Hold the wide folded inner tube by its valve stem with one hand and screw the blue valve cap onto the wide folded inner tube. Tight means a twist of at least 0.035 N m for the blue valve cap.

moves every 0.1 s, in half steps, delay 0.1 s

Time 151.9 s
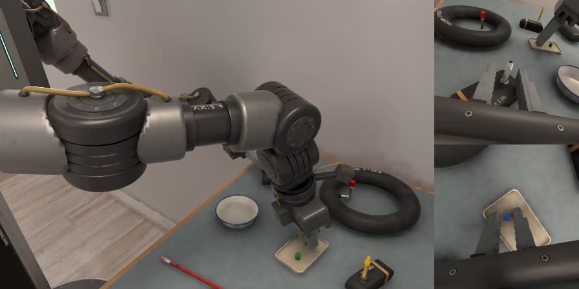C531 R533619357524597509533500406019e462539328 L525610408557524422419500441028e427601486

R500498500500500500481 L498500500500500500472
hold
L500500500
R500500500
hold
hold
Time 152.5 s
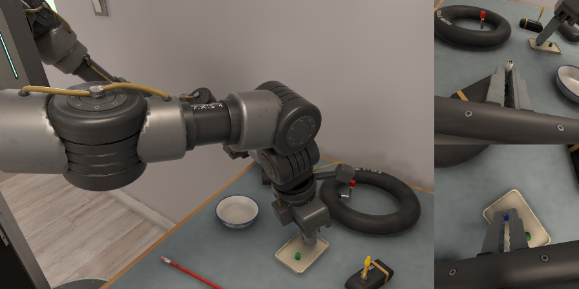C531 R533619357524597509533500406009e462539328 L524610408557524422419500441007e427601486

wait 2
R500480502500498498500 L500480500
R500456504502496494500 L500458498e508494500
R498430506506494490500 L496434494502502500500e516488502
R492414506508492486500 L490426486504504498500
R486408512508492486500 L490436484512508490500
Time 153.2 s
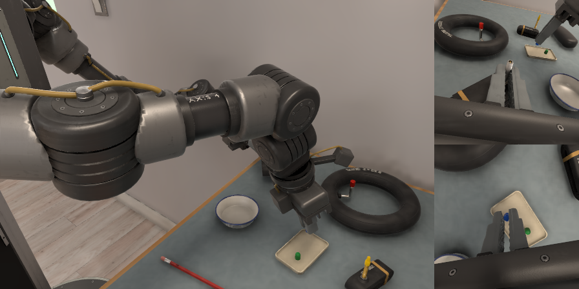C531 R533606359530594513537501407009e462535317 L524599407557525421419501442007e430599486

R480412520508490486500 L488458482520514484500
R476420528510488482500 L488466482524518480500
R470428530512486478500 L486468480524520478500
R462438534514484476500 L484468478524520478500
R458438537514484476500 L482468474524518480500
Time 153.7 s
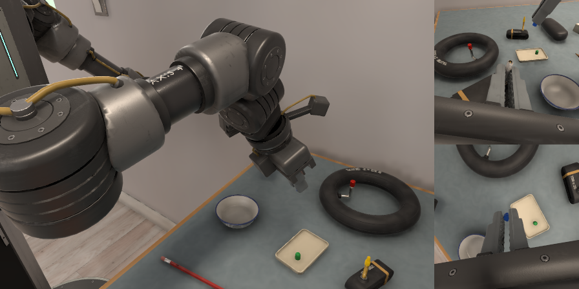C531 R526587365544586524546501411009e460532300 L521591402550531419414524456007e438592489

R453438543514484476500 L482468474524518480500
R451438545514484476500 L484468476526518478500
R449440545514484476500 L484468476526520478500
R451440543514484474500 L484468476526520480500
R455448541514484474500 L484470478522518482500
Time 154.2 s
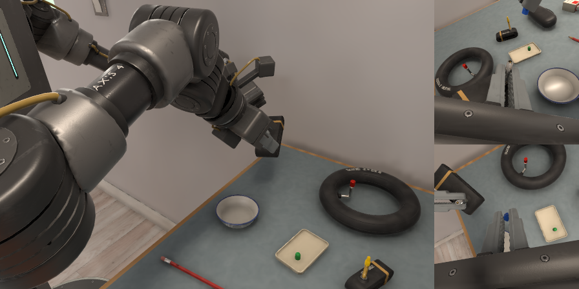C531 R516573375556573539557500418009e457533292 L517584397544540420414545476007e445585489

R461460542512484476500 L486472480520514484500
R469478544510488482500 L490480486516512486500
R477496544508490488500 L494484490510508490500
R486508536506494492500
R494510524502496494500 L498496498502502498500
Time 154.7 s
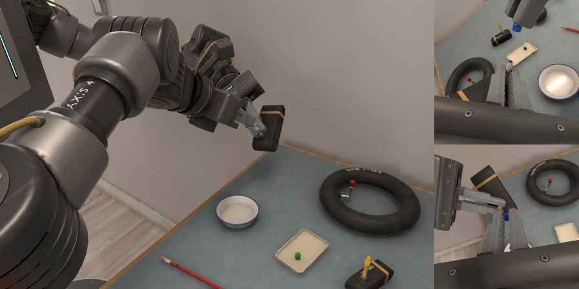C531 R508567386562559552566498425009e455538290 L514578393541546421418557492007e453577488

R496508514502498496500
R498506510502498496500
hold
hold
hold
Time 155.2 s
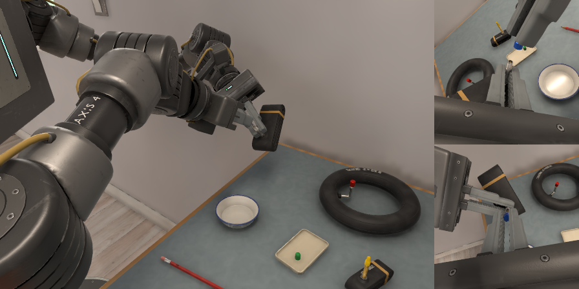C531 R507568388563557553567497425009e455541290 L514578392540546421418557492007e453577487

R504504504
R508508506498500502500
R510510508
R510508508
R506508506
R504506504
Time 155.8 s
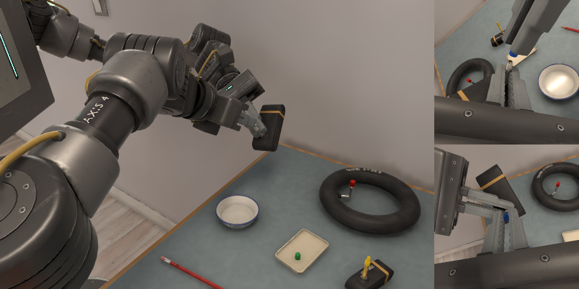C531 R509570390562558553567497425009e456541292 L514578393540546421418557492007e453577487

R504506502
R504506504
R502506504
R502504502
hold
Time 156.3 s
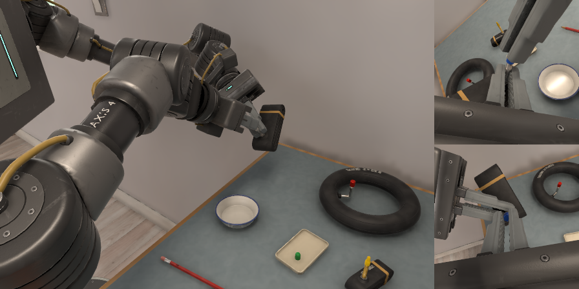C531 R510572391562558553567497425009e456543293 L514578392540546421418557492007e453577487

R500502500
hold
hold
R500500502500500500510
R500500500500500500508
hold
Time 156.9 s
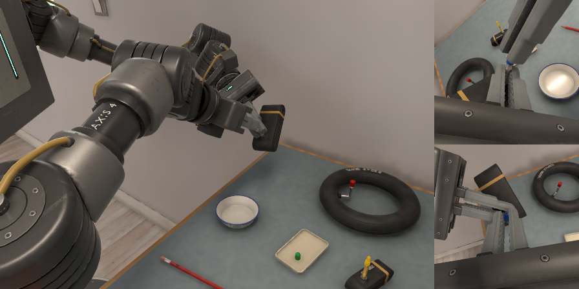C531 R510572391562558553567497425014e456543293 L514578392540547421419557492007e453577487

R500500500
R500500502496500506500
R500502502486502516500
R500500502470488512500
R500500500456460489500
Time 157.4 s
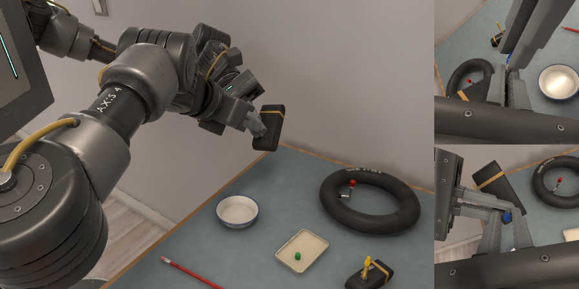C531 R511572391558565549567496426017e457540296 L514578392540546421419557492007e453577487

R500500498448436473500
R498500498444428465500
R498498498444428463500
R498500502444428461500
R500500502444428461500
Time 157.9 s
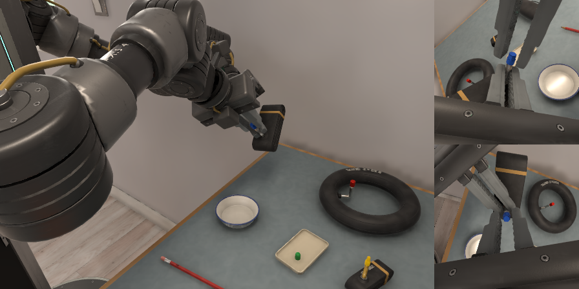C531 R511573391549574546586450489017e460526301 L514578392540546421418557492007e453577487

R500500500444428459500
R500498498447428457500
R500500498447428457500
R498500500458444465500
R498498502478470482500
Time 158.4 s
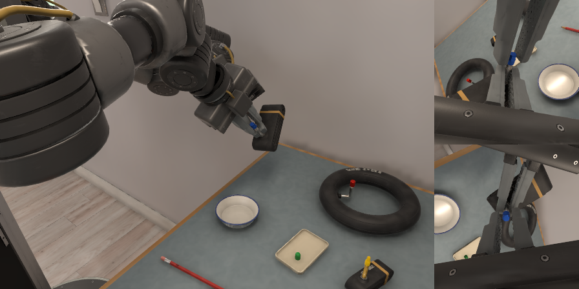C531 R511573391549577541554436555017e460517303 L514578392540546421418557492007e453577487

R500498500
R500500498
R500500498500502500484
hold
hold
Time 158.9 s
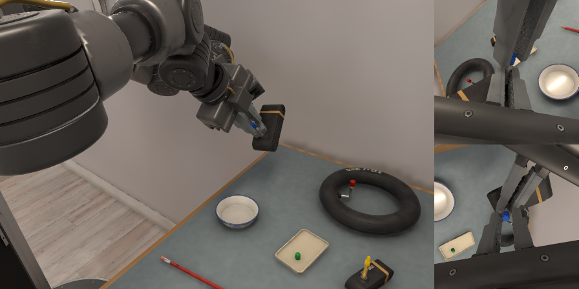C531 R511573391550576540546437562017e460515304 L514578392540546421418557492007e453577487

hold
hold
hold
R500500500512518510500
R498500500534552528500
R500500500551578543500
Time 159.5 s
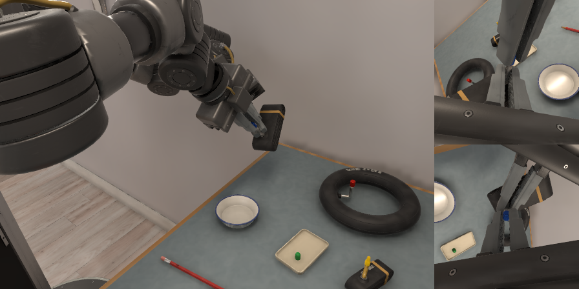C531 R511573391550577540550436559009e460516304 L514578393540546421418557492007e453577488

R500500500559590547500
R500500500559590547500
R500500502559590547500
R500498502559592549500
R500498502559590547500
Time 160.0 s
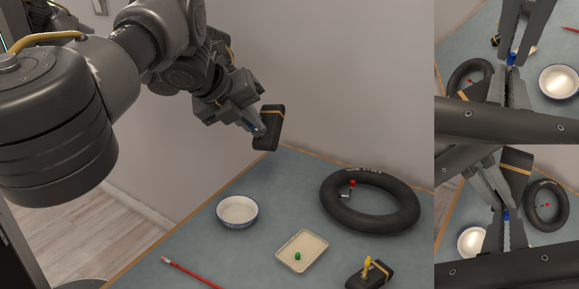C531 R511573391550577540586461467009e461526305 L514578393540547421418557492007e453577488

R500500502559590547500
R500500500559592547500e500514504
R500498500559590547500e500502498
R500498500559590547500e500498496
R500498500559590549500e500500498
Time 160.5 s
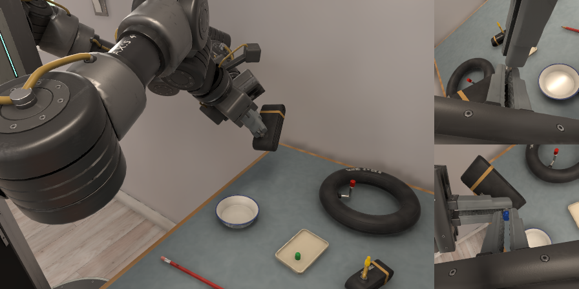C531 R511573391550577541537524410009e461529305 L515578393540546421419557492007e453577487

R500498500559590549500e500494498
R502498500559592547500e500496500
R500500500557592547500e500498504
R500498500557590547500e500502502 Le498504496
R500498500559590547500e500502498
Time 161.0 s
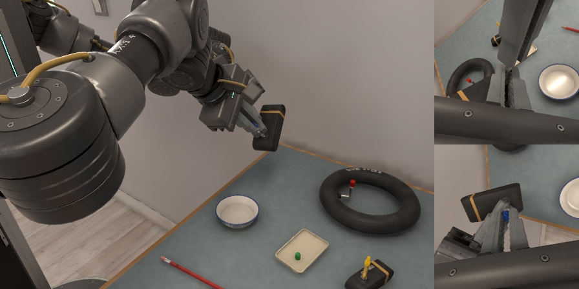C531 R511573391550577540451563440009e461529305 L515578392540546421418557492007e453577487

R500500500559590549500e500504500
R502498500559592549500e500494502
R500498500559592549500e500494500
R500500500559592549500e500500500
R500500500559592549500e500502502
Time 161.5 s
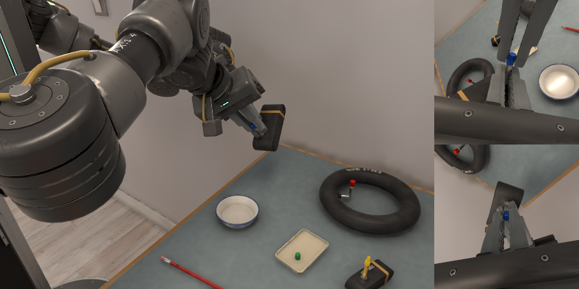C531 R511573391550577540413547518009e461529305 L515578392540546421419557492007e452577487

R502498498559592549500e500500500
R500500500559592547500e500508500
R498500500559592547500e500506500
R500500500559590547500e500508500
R500500500559590549500
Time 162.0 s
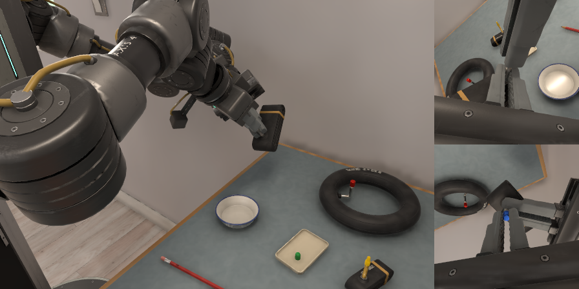C531 R511573391550577540452486586009e461530306 L514578392540547421418557492007e453578487

R500500500548572539500
R500498500526540520500
hold
hold
hold
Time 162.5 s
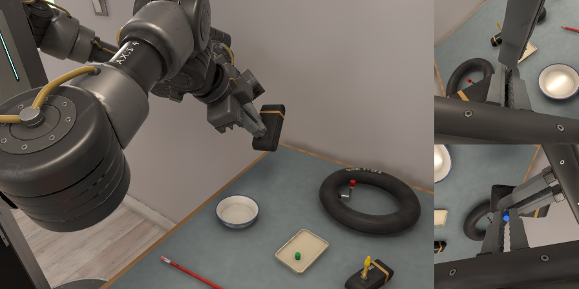C531 R511573391550577540504452587009e461533306 L514578393540546421418557492007e453578487

R500500500500500500510
R500500500500500500507
hold
hold
R500500500496494496500
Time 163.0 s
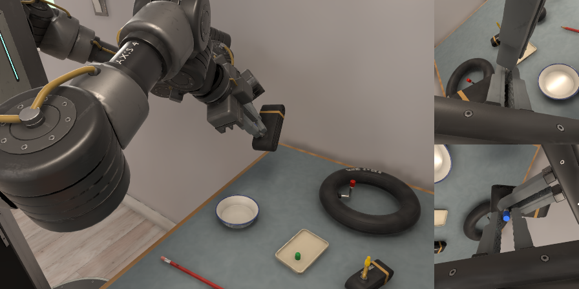C531 R511573391550577540503452587016e461533306 L514578392540546421418557492007e453578487

R500500500476464482500
R500498500456432465500
R498498500445414455500
R498500498443410451500
R498498500441408451500
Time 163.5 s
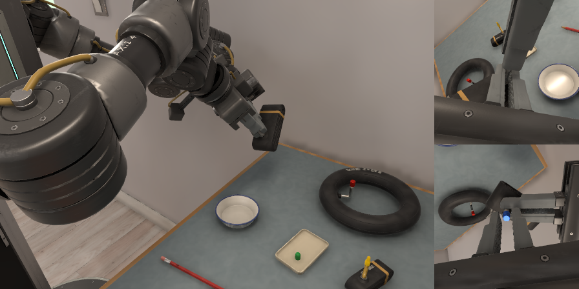C531 R511573391550577541454484587016e461530306 L514578392540546421418557492007e453578487

R500498500441410451500e500462496
R500498502441410451500
R498500500441410451500
R498500498441410453500
R500500498441410453500e496460498
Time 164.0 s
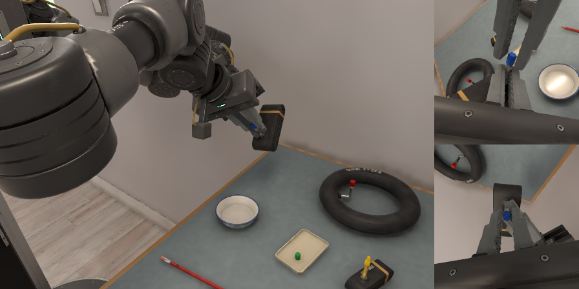C531 R511573391550577540414549513016e461520304 L514578393540546421418557492007e453578487

R500498500441408451500
R498498500441408451500
R498498500441408451500
R498500500443410453500
R500500500441408451500e494462504
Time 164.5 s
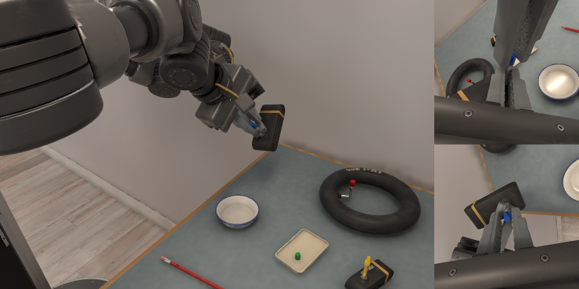C531 R511573391550577540457562435016e460512304 L514578393540546421419557492007e453578487

R500500500441408451500
R500498500441408451500
R498498500441410451500
R498498500441410451500e492458512
R500500500441408451500
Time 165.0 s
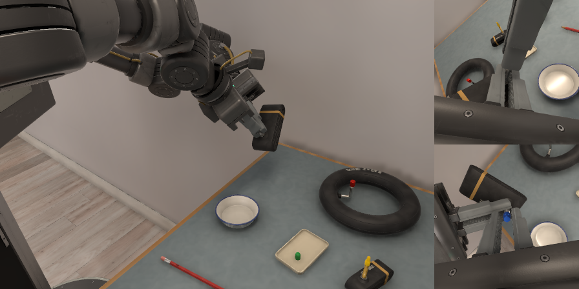C531 R511573391550577540542519411016e458503306 L514578392540546421418557492007e453578487

R500498500441408451500
R498500500441408451500
R498500500441410453500
R500500498441408451500e490460522
R500498500441410451500
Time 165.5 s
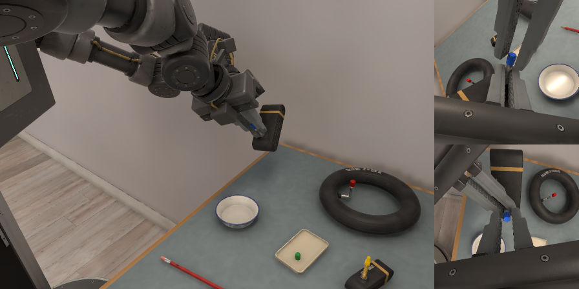C531 R511573391550577540587457474016e456494310 L514578392540546421418557492007e453578487

R498498500441410453500
R498500500441410453500
R500500498445414455500
R500500498464444470500
hold
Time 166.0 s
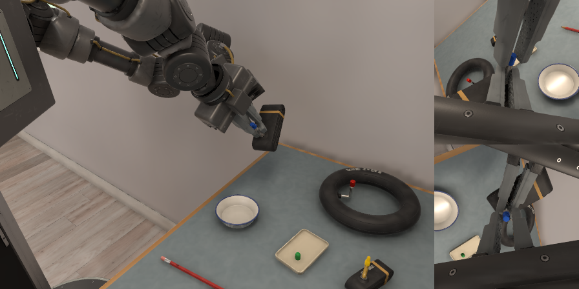C531 R511573391550577540548437561016e453484316 L514578393540546421418557492007e453578487

R498498500498496498500
R500498500500500500484
hold
hold
hold
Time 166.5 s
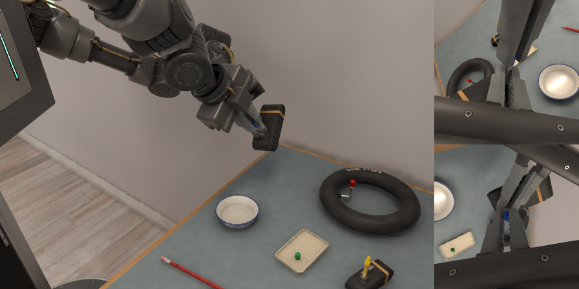C531 R511573391550577540546437562009e453484316 L514578393540546421419557492007e453578487

R498500500504506504500
R498500500524534518500
R500500502544566537500
R500500500555586547500e510530480
R500500500559592549500
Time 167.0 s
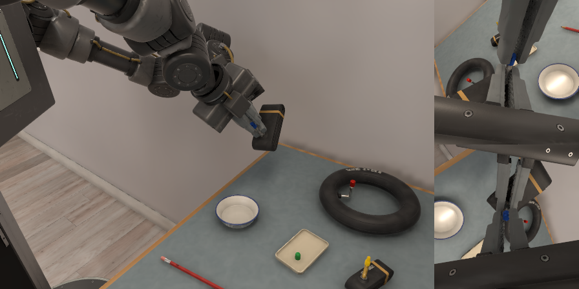C531 R511573391550577540576439523009e455488313 L514578393540546421418557492007e453578487

R500500502561592547500
R500498502559590547500
R500498500559590547500e508534480
R500500500561590549500
R500500502561592549500
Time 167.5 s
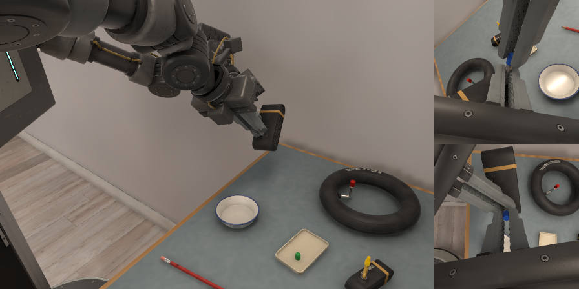C531 R511573391550577540579478443009e457495309 L514578393540546421419557492007e453578487

R500498500559590547500
R500498500559592547500e508534490
R502498500559592547500
R502500500559590549500
R502500500559592549500
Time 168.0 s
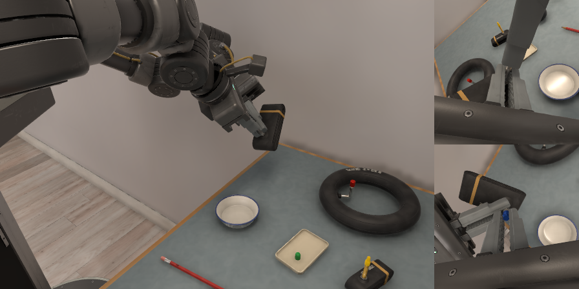C531 R511573391550577540511540409009e459504306 L515578393541546421419557492007e453578487

R502500500559592547500e504536492
R502498500559592547500
R500498500559592547500
R500498500559592549500
R502500500559592547500
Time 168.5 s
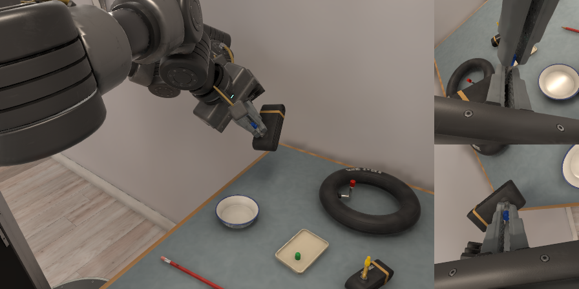C531 R511573391550577540432563463009e460514304 L514578392540546421419557492007e453578487

R502500500559592547500e502530500
R500500500559590547500
R500500500559590547500
R500500500559592549500
R500500500559592549500
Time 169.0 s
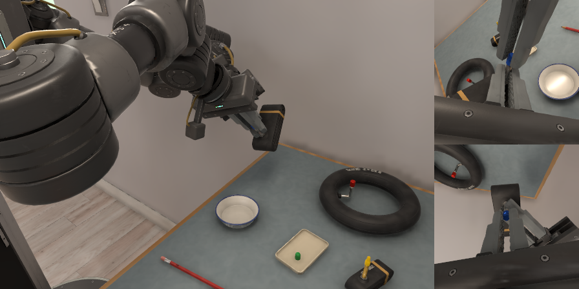C531 R511573391550577540419525553009e461523304 L514578392540547421419557492007e453578487

R500500500559590547500
R500500500559590547500e500532504
R500500500559590549500
R500500500555584545500
R500500500538558530500
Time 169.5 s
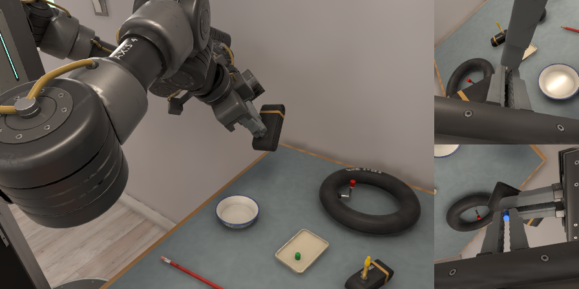C531 R511573391550577541484462591009e461531306 L514578393540547421419557492007e453578487

R500500500
hold
hold
R498500500500500500510
R498500500500500500507
hold
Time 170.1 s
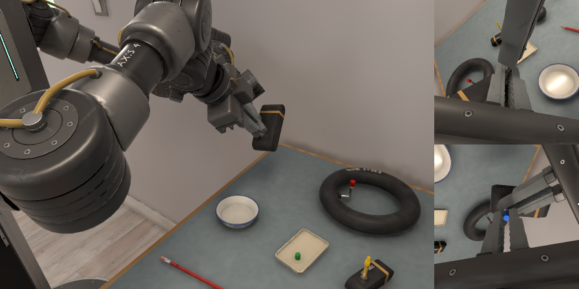C531 R511573391550577541503452587013e461534307 L514578393540546421419557492007e453578487

hold
R500500500496494496500
R500498500478466482500
R500498500456432463500e500472492
R500498500445414453500
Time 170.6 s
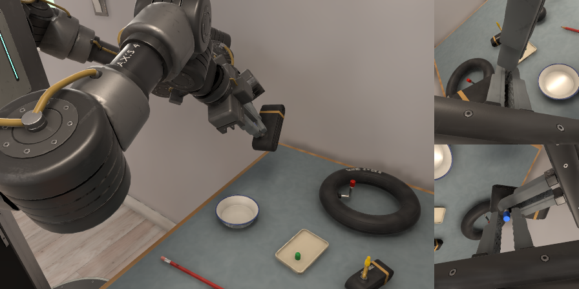C531 R511573391550577541494457590016e461533307 L514578392540546421418557492007e453578487

R498500500441410451500
R498498500441410451500
R498498500441408451500
R500498500441408451500e500460496
R500500500441410453500
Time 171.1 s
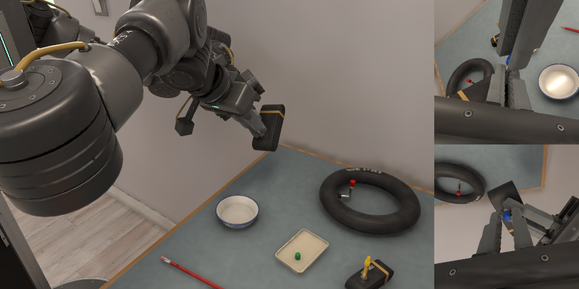C531 R511573391550576541420523556016e461524304 L514578392540546421419557492007e453578487

R500500500441408451500
R498500500441410451500
R500498498441410451500
R498498498441410451500
R498498500441410453500e496460504
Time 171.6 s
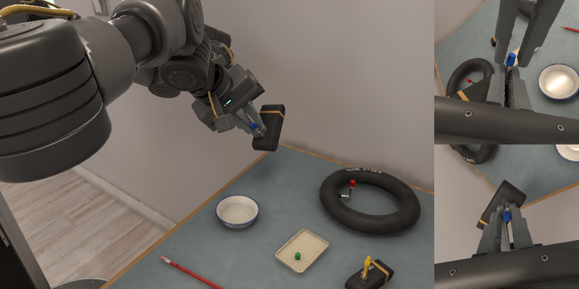C531 R511573391550577540426562475016e460517304 L514578392540546421418557492007e453578487

R498500500441408451500
R500500500441410453500
R500500500441410451500e494462506
R500498500441408451500
R498500500441408451500
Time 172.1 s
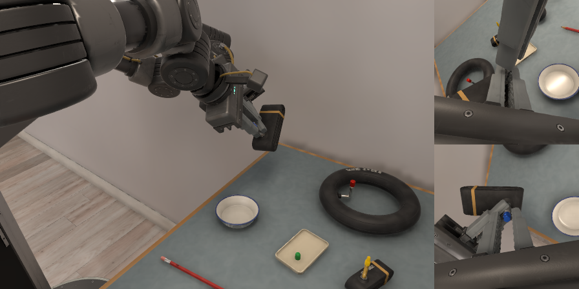C531 R511573391550577540499547412016e459507305 L514578392540546421418557492007e453578487

R498500500441410453500
R500498498443410453500e492460514
R500498498441408451500
R498500500441408451500
R498500500441408451500
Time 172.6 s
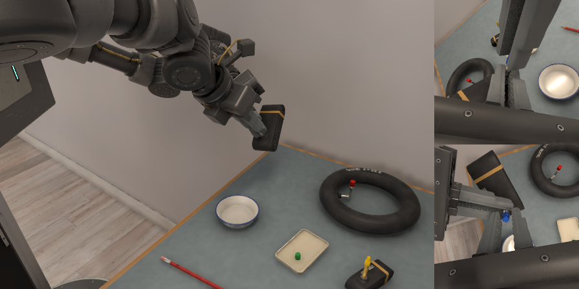C531 R511573391550577540578481441016e457496309 L514578392540546421418557492007e453578487

R500498500441408451500
R500498500443410451500e488460522
R498500500441410453500
R498500500441410451500
R498498500445414455500
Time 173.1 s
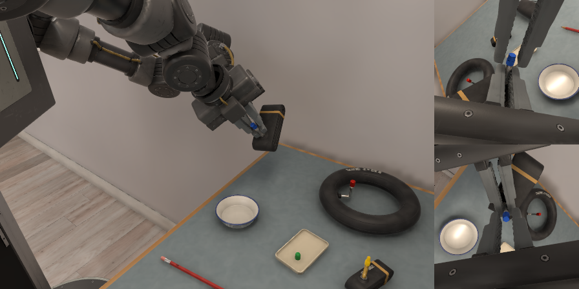C531 R511573391550577540577439519016e455488313 L514578392540546421418557492007e453578487

R500498500464444470500
R500500498484476488500
hold
R500500500500500500484
hold
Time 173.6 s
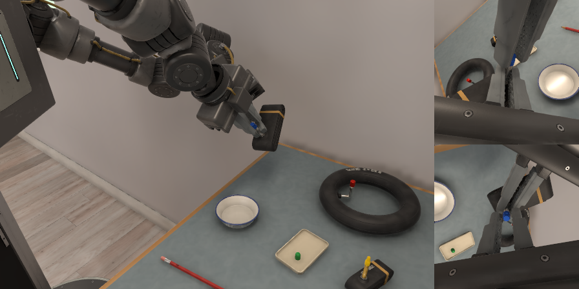C531 R511573391550577540546437563016e453484317 L514578392540546421418557492007e453578487

hold
hold
R500498500504506504500
R500498500524534518500
R500498500544568535500
